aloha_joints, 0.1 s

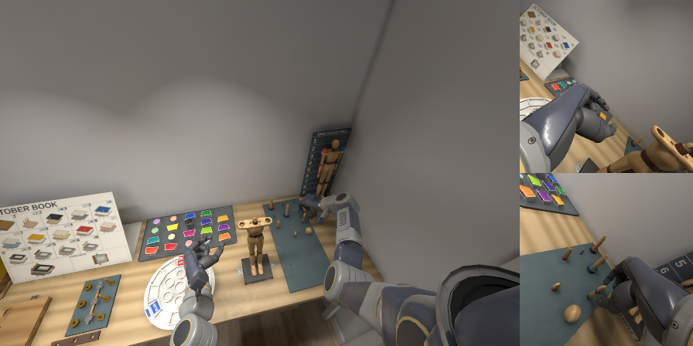R joints 18 33 18 44 34 -59 -79, 590 -332 881, 12 4 -99, 87 49 12, 13, tips 15 27 124, 15 67 125, 6 43 74, -10 40 66, -22 39 60. L joints 10 -30 -33 111 -72 -22 138, 428 49 1078, 72 -61 -34, -65 -76 0, 17, tips 15 -24 124, 15 -69 126, 6 -43 75, -10 -40 66, -22 -39 60. Torso joints 768. Base. Camera 114 -19 1634, 71 -16 -69, -21 -98 0
[0.167, -0.515, -0.572, 1.945, -1.264, -0.389, 2.406, 0.17, 0.015, -0.024, 0.124, 0.015, -0.069, 0.126, 0.006, -0.043, 0.075, -0.010, -0.040, 0.066, -0.022, -0.039, 0.060, 0.320, 0.576, 0.316, 0.774, 0.597, -1.024, -1.378, 0.14, 0.015, 0.027, 0.124, 0.015, 0.067, 0.125, 0.006, 0.043, 0.074, -0.010, 0.040, 0.066, -0.022, 0.039, 0.060, 0.768, 0.000, 0.000, 0.000]

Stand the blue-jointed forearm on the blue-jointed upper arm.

[0.167, -0.515, -0.572, 1.945, -1.264, -0.388, 2.406, 0.18, 0.015, -0.024, 0.124, 0.015, -0.069, 0.126, 0.006, -0.043, 0.075, -0.010, -0.040, 0.066, -0.021, -0.039, 0.060, 0.300, 0.559, 0.343, 0.795, 0.576, -0.989, -1.218, 0.13, 0.015, 0.027, 0.124, 0.015, 0.066, 0.125, 0.006, 0.044, 0.074, -0.010, 0.040, 0.066, -0.021, 0.039, 0.060, 0.768, 0.000, 0.000, 0.000]
